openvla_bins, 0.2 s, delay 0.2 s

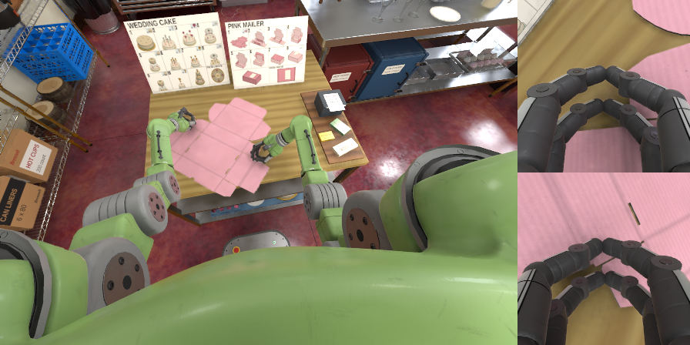R -12 -75 831, -67 37 64, -50 -86 -3, 0, tips 18 -7 146, 18 6 146, -18 7 146, -18 -6 146. L -359 -280 923, 13 -46 88, 75 63 22, 0, tips 18 8 146, 18 -5 146, -18 -6 146, -18 6 146. Base. Camera 1522, 0 -42 -91

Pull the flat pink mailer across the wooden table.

130 128 128 128 128 128 0 128 128 128 128 128 128 128 128 128 128 128 128 121 148 119 125 134 141 0 128 128 128 128 128 128 128 128 128 128 128 128 128 128 128
